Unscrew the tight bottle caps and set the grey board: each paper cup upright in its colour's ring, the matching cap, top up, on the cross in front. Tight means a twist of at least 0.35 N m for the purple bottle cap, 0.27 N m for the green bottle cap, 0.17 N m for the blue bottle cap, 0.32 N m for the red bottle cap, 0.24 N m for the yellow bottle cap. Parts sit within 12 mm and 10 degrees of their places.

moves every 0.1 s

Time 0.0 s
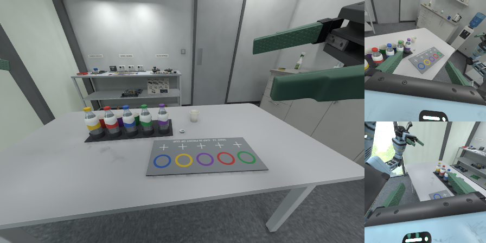C529 R523499294407520531524469592110e601560266 L413501316573531560566489425110e358558263

hold
R500498500 L500498500
R500494499e504492496 L500494499e499494498
R500489499e507485493 L500488499e499488497
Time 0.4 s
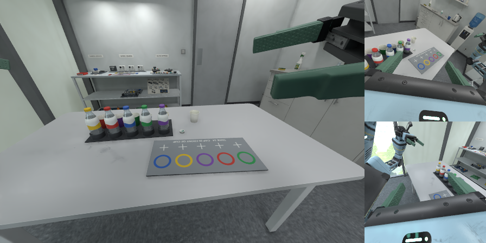C529 R523498294407520531524470592110e601559265 L413501316573531560566489425110e358557262

R500483499e507479492 L500483499e499483496
R500479499e505476493 L500479499e498479495
R500475499e504472494 L499475500e497474494
R500473500e504471495 L499473500501500500500e497471493
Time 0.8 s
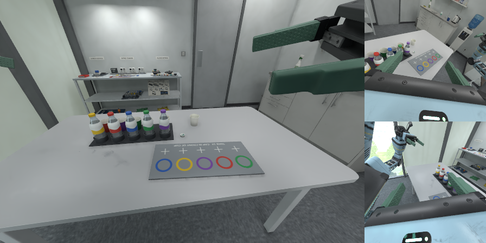C529 R524498296407520531524469592110e604557265 L414500318573531560566489425110e358556263

R500475500501500500500e503473495 L500476500e497475495
R500479500e502477496 L500479500e498478496
R500481500e501480496 L500481500e499480497
R500480500e501478496 L500480500e499479497
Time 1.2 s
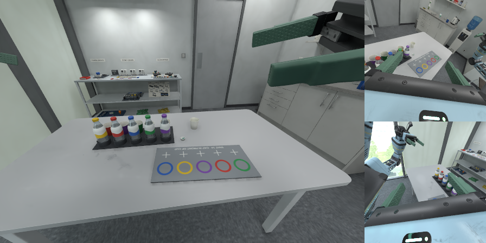C529 R525496298407520531524468592110e606556266 L414499320574530561566490425110e357555263

R500480500e501478496 L500480500e499479497
R500482500e501480496 L500481500e499480497
R500480500e501479496 L500480500e499479497
R500478500e501476496 L500478500e499477496
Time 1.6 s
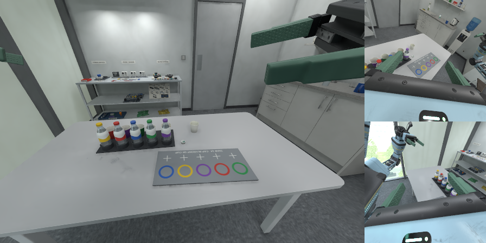C529 R525496300407520531524468592110e607556266 L415499322574530561566490425110e357555264

R500478500e501476495 L500478499e499477496
R500479500e501477495 L500479499e499478497
R500479500e501477495 L500479500e499479497
R500480500e501478495 L500480500e499479497
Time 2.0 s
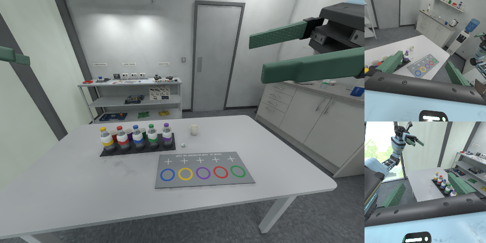C529 R526497303407520531524469592110e608555267 L416499325574530561566490425110e358554265

R500481499e501479494 L500481500e499480496
R500481499e501478493 L500480500e499479496
R500479500e501476493 L500479500e499478495
R500481501e500478492 L500481500e499479495
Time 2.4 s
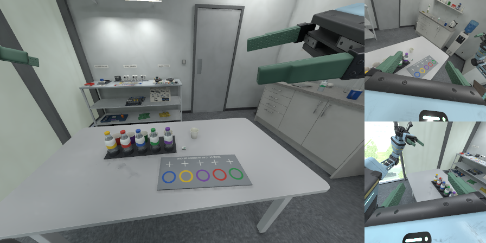C529 R527498307407520531524468592110e609556268 L417501329574530561566490425110e358555268

R500486502e501481490 L500485501e500483496
R501490502e502485489 L500491502e501488498
R501497503499500500500e501492493 L501497503499500500500e501494499
R500501502 L501500503
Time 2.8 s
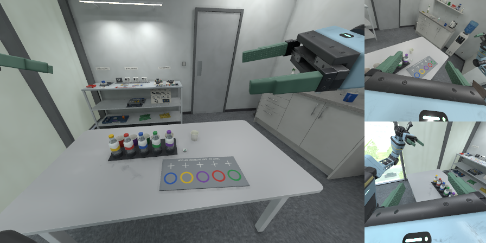C529 R528503312407520531524469592110e611557269 L418505334574531560566490425110e360557271

R500501501
hold
hold
hold
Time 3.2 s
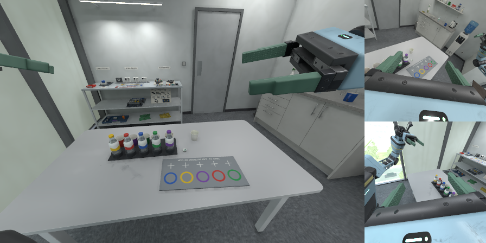C529 R528503313407520531524469592110e611558269 L418505335574531560566489425110e360557271

B502500501
B509501505
L500500500 B520503512
L500501503 B531504519
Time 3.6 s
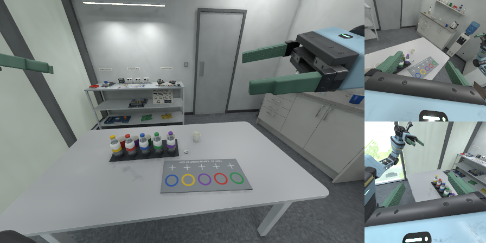C529 R528503313407520531524469592110e611558267 L418505334573530561566490425110e360558271

B542506525
B550507530
B557509535
B562509538
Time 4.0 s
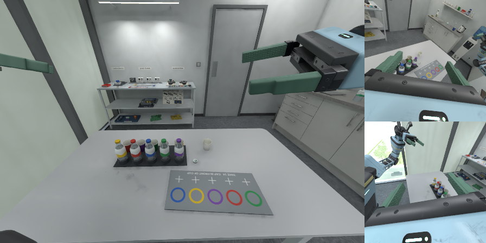C529 R528503313407520531524469592110e611558264 L418505334573531561566489425110e360558270

B565510539
B565510539
B565510539
B562510538
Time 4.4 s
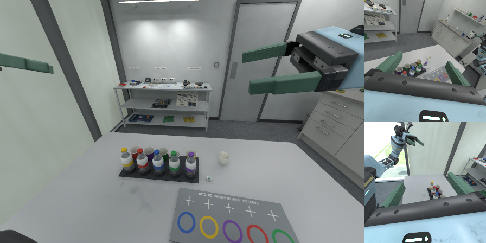C529 R528503313407520531524469592110e611557263 L418505334574531560566489425110e360557269

B557509535
B551508531
B543506527
B534505521
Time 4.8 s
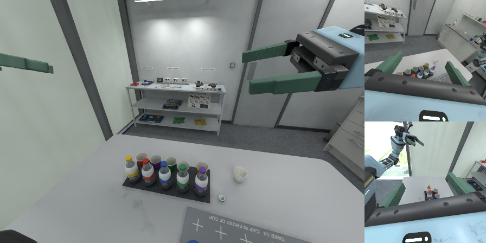C529 R528503313407520531524469592110e611557265 L418506334574531560566489425110e360557269

B524503514
B513501508
hold
hold
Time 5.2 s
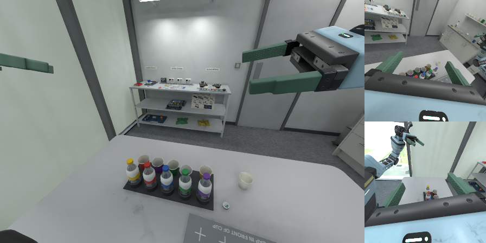C529 R528503313407520531524469592110e611557269 L418505334574531560566489425110e360557271

hold
hold
hold
hold
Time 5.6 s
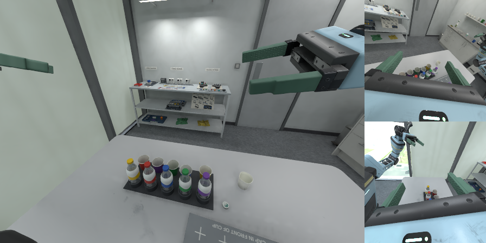C529 R528503313407520531524469592110e611557268 L418505334574531560566489425110e360557270

hold
hold
B500502498
B499508491
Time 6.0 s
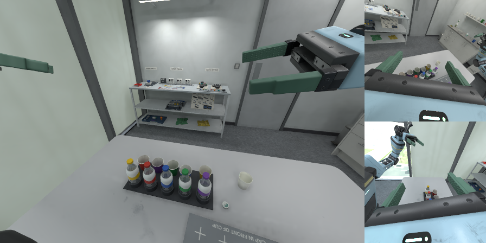C529 R528503313407520531524469592110e611557269 L418505334574531560566489425110e359557270

B498516482
B498523474
B497528469
B497531466
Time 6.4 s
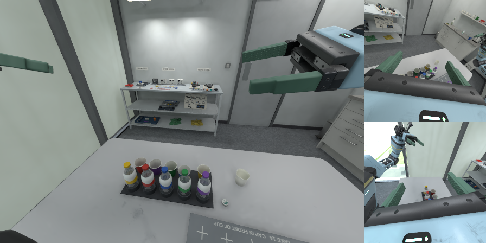C529 R528503313407520531524469592110e612557270 L418505334574531560566489425110e361557269

B497531466
B498528470
B498522476
B498514483
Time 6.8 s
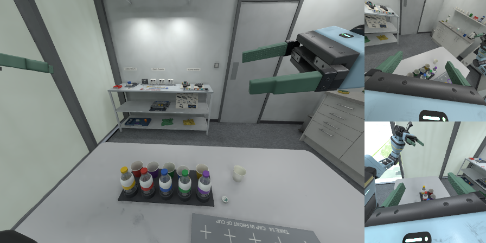C529 R528503313407520531524469592110e612557269 L418506334574531560566489425110e361557270

B499506492
hold
hold
hold
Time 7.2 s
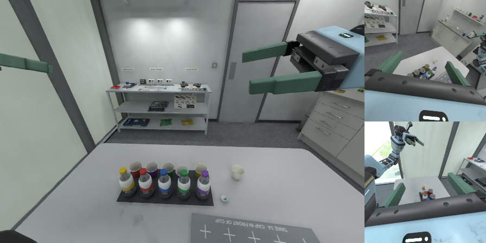C529 R528503313407520531524469592110e611557269 L418505334574531560566489425110e359557271

hold
hold
hold
hold
L511501502501505499500
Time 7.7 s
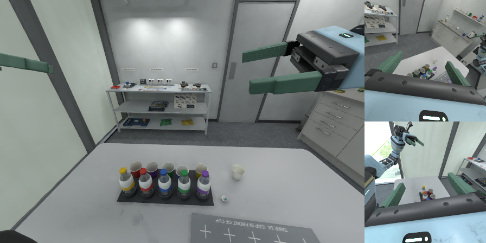C529 R528503313407520531524469592110e611557269 L418505334574531560566489425110e360557271

L523502504503510497495
L536502506505515495500
L545502506506520494496e495477492
L539502505504517495500e489460479
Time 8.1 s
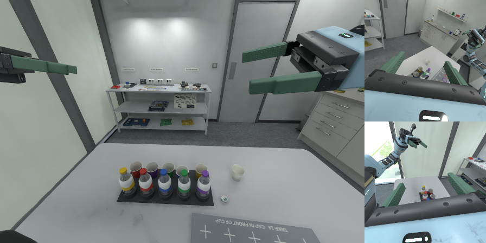C529 R528503313407520531524469592110e611557269 L433506336587523544547491412101e359553270

L522501504502510496500
L515500503502507496500
L515501504502507497500
L518502505502508497500
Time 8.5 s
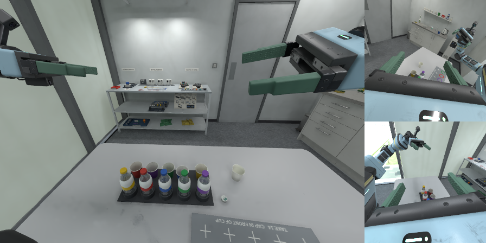C529 R528503313407520531524469592110e611558269 L442507338593517532534491406101e357535262

L518501504502508497500
L517501503502507497496
L522501502502510496500e511475510
L531502504502514495500e517468518
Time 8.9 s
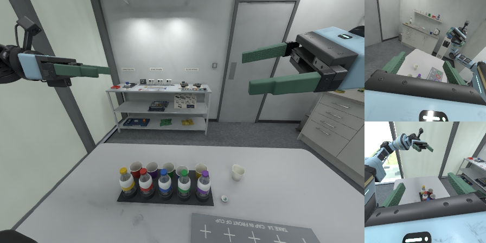C529 R528503313407520531524469592110e611557269 L450508339597512520521492402097e360525265

L536502506502516494500e523468526
L540502506502518493496e530468533
L546504507502521491500e542468543
L552503507502524490496e556469551
